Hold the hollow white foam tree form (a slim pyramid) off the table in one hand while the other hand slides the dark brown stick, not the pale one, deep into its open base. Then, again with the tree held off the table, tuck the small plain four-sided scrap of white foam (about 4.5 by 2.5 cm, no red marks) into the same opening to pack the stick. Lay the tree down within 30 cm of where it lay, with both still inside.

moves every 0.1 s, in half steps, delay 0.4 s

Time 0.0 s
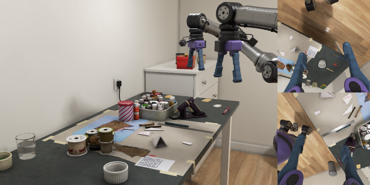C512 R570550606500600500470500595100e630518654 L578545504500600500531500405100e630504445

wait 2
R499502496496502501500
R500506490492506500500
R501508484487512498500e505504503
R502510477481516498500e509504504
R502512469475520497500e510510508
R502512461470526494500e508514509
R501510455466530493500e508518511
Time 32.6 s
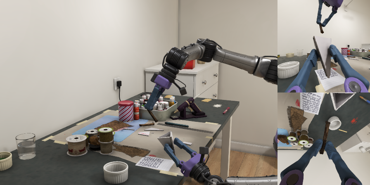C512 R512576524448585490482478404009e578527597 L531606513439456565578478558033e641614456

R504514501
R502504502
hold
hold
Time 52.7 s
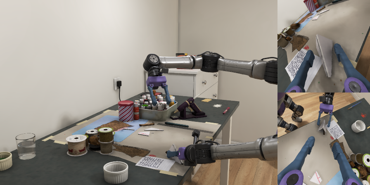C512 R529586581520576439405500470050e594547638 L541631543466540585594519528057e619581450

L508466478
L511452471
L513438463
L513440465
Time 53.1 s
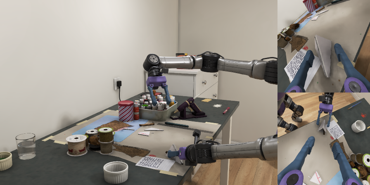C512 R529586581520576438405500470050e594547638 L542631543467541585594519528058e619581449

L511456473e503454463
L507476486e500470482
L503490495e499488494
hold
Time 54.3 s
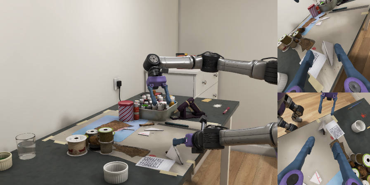C512 R529586581520576438405500470050e594547638 L546614533466540585594519528058e619566433

hold
hold
hold
hold
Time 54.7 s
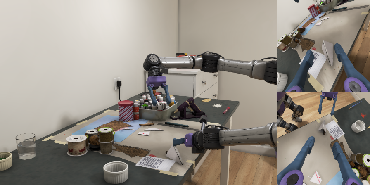C512 R529586581520576438405500470050e594547638 L546614533466540585594519528058e619566433

done
